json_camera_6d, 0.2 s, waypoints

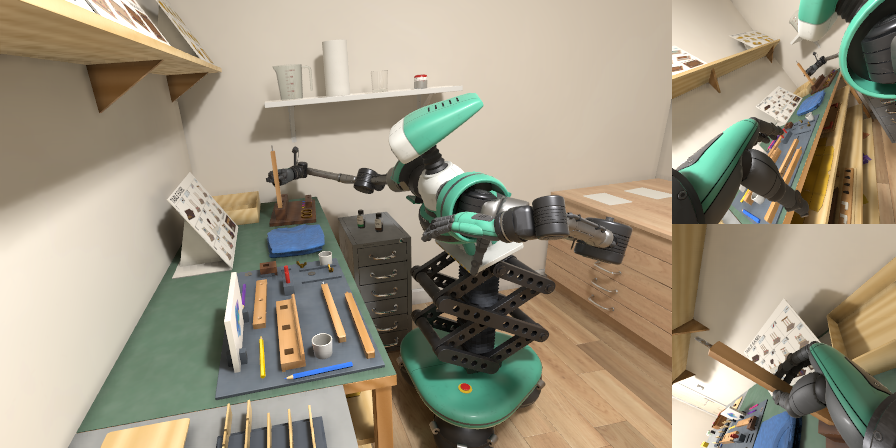R -254 -196 1651, 6 33 -94, -99 12 -2, 12, tips 15 32 124, 24 59 126, 6 60 125, -10 43 56, -20 38 54. L 254 61 839, -29 72 63, 65 63 -43, 96, tips 15 12 123, 21 -106 124, 4 -106 125, -13 -107 122, -28 -104 102. Base. Camera 1315, -8 -94 -34
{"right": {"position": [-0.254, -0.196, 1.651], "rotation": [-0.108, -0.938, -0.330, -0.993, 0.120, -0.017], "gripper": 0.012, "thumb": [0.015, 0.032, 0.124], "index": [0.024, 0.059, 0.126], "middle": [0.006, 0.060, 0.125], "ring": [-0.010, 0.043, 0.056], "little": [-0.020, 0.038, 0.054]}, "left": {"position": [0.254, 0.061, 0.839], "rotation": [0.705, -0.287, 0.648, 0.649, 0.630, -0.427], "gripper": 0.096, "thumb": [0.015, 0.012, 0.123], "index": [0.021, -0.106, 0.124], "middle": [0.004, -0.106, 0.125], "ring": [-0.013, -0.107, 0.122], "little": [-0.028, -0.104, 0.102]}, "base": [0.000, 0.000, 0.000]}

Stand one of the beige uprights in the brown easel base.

{"right": {"position": [-0.253, -0.190, 1.652], "rotation": [-0.108, -0.938, -0.330, -0.993, 0.121, -0.017], "gripper": 0.001, "thumb": [0.018, 0.058, 0.114], "index": [0.022, 0.046, 0.121], "middle": [0.005, 0.049, 0.120], "ring": [-0.010, 0.043, 0.056], "little": [-0.019, 0.038, 0.055]}, "left": {"position": [0.254, 0.061, 0.839], "rotation": [0.705, -0.287, 0.648, 0.649, 0.630, -0.427], "gripper": 0.096, "thumb": [0.015, 0.012, 0.123], "index": [0.021, -0.106, 0.124], "middle": [0.004, -0.106, 0.125], "ring": [-0.013, -0.107, 0.122], "little": [-0.028, -0.104, 0.102]}, "base": [0.000, 0.000, 0.000]}
